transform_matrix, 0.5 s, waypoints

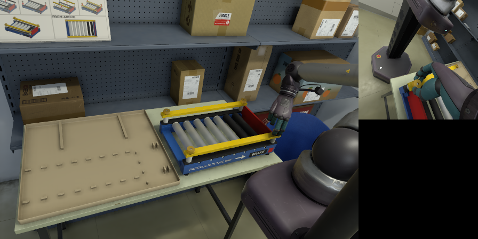R 382 -199 126, 1 -1 -100, -68 74 -1, 17, tips 15 34 124, 24 64 125, 6 67 125, -10 40 57, -21 40 52. Base. Camera -156 539 710, 71 -38 -59, -39 -91 13
matrix: -0.736 -0.677 0.007 0.382 -0.677 0.736 -0.014 -0.199 0.004 -0.015 -1.000 0.126; gripper: 0.017; thumb: 0.015 0.034 0.124; index: 0.024 0.064 0.125; middle: 0.006 0.067 0.125; ring: -0.010 0.040 0.057; little: -0.021 0.040 0.052
base: 0.000 0.000 0.000

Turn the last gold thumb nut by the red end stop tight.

matrix: -0.885 -0.465 0.011 0.382 -0.465 0.885 -0.009 -0.197 -0.005 -0.013 -1.000 0.128; gripper: 0.002; thumb: 0.019 0.068 0.107; index: 0.021 0.046 0.118; middle: 0.005 0.052 0.119; ring: -0.010 0.042 0.056; little: -0.021 0.041 0.051
